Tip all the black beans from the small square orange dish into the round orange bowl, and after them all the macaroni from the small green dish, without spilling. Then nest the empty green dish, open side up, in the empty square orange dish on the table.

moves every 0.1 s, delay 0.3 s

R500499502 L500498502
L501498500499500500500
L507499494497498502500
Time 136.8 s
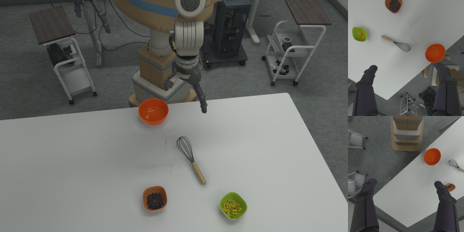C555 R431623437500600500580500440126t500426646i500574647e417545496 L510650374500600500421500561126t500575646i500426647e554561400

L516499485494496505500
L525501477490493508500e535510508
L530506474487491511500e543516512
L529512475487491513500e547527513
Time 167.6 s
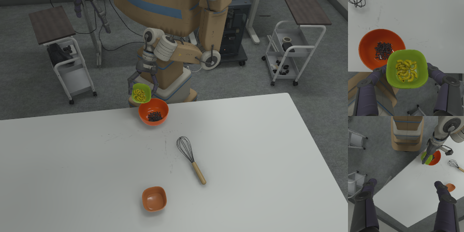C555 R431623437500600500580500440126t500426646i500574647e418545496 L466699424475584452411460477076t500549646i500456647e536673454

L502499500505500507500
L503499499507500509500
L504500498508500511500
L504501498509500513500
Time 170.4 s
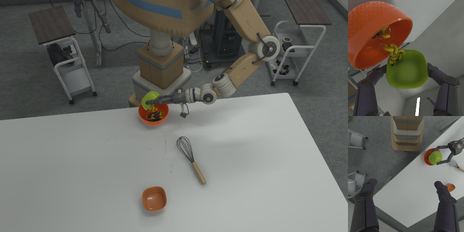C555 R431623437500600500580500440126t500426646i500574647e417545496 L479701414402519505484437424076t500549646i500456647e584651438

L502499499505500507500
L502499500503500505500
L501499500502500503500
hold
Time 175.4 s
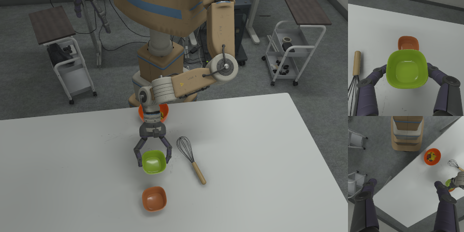C555 R431623437500600500580500440126t500426646i500574647e418545496 L483703346503575434404485478076t500549646i500456647e539641399

hold
L500498492499500498500
L500498481498500497500
L500500469496500494500
L500502461494500492500
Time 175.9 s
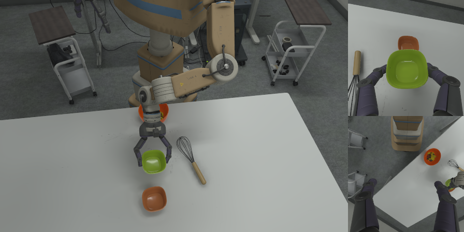C555 R431623437500600500580500440126t500426646i500574647e418545496 L483703344504575434404486478076t500549646i500456647e539641398

L500505461493499490500
L501509466493499489500
L500513476495500493500
L500516486
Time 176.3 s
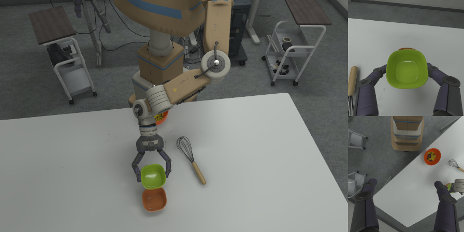C555 R431623437500600500580500440126t500426646i500574647e418545496 L484705328514569429403496477076t500549646i500456647e529635395

L501516494
L501514499
L500512502
L500508503
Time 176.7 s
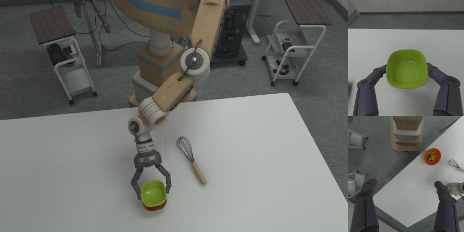C555 R431623437500600500580500440126t500426646i500574647e418545496 L484713320518565426403501477076t500549646i500456647e517636398

L500503503499500500500
hold
hold
hold
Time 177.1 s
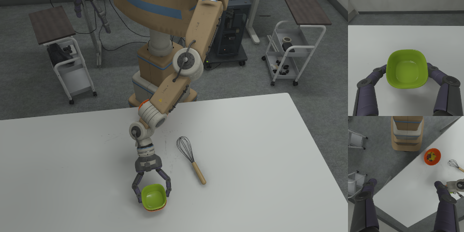C555 R431623437500600500580500440126t500426646i500574647e418545496 L484717320518564426403501477076t500549646i500456647e512639402

hold
L501497503
L502496503
hold
hold
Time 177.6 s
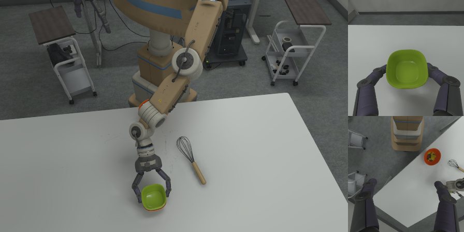C555 R431623437500600500580500440126t500426646i500574647e418545496 L484717320518564425403501477076t500549646i500456647e513639402

hold
Lt500490500i500515499
Lt500497500i500505500
Lt500501500i500499500
Lt500503500i500497500
Lt500505500i500495500
Lt500509500i500489500
Lt500505500i500491500
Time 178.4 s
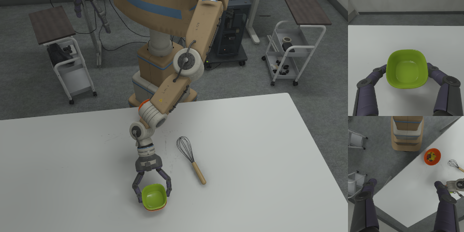C555 R431623437500600500580500440126t500426646i500574647e418545496 L484717320518564425403501477080t500551646i500454647e513639401

Lt500501500i500495500
hold
hold
L500496503t500504500i500495500
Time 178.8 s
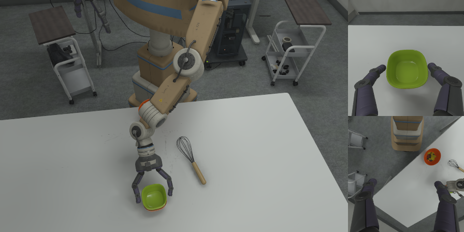C555 R431623437500600500580500440126t500426646i500574647e418545496 L484717320518564425403501477095t500556646i500445647e513639401

L499488507t500507500i500492500
L499477511
L499466515
L497459519e525492490
L496456520
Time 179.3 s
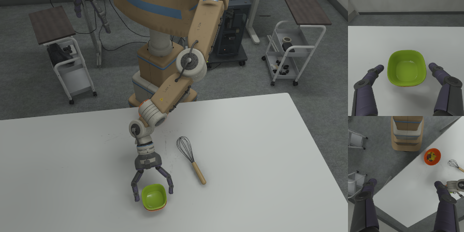C555 R431623437500600500580500440126t500426646i500574647e418545496 L484712322518564425403501478107t500562646i500439647e519637398

L496458519
L497465515
L499476511
L499486507
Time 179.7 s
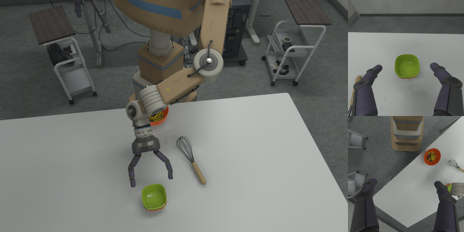C555 R431623437500600500580500440126t500426646i500574647e417545496 L482695330517564425402500478109t500563646i500437647e528635395

hold
L500497502
hold
hold
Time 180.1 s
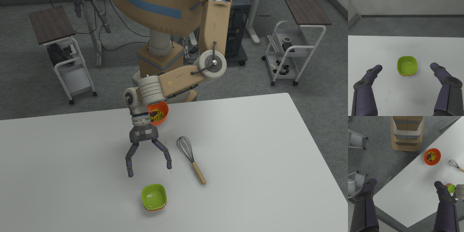C555 R431623437500600500580500440126t500426646i500574647e418545496 L482689332517564425403500478109t500563646i500437647e529636396

hold
hold
hold
hold
